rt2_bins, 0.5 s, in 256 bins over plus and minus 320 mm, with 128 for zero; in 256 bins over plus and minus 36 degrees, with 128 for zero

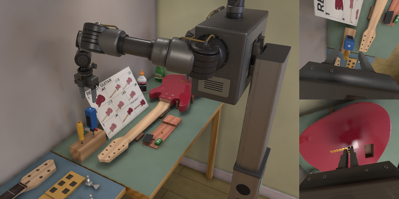R 458 -583 111, 0 0 -100, -100 1 0, 8. L 635 209 286, 0 0 -100, -100 2 0, 60. Base. Camera -228 1084 951, 45 -75 -49, -86 -51 -1

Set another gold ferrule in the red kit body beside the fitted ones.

0 128 128 121 128 128 128 255 128 128 128 128 128 128 117 128 128 128
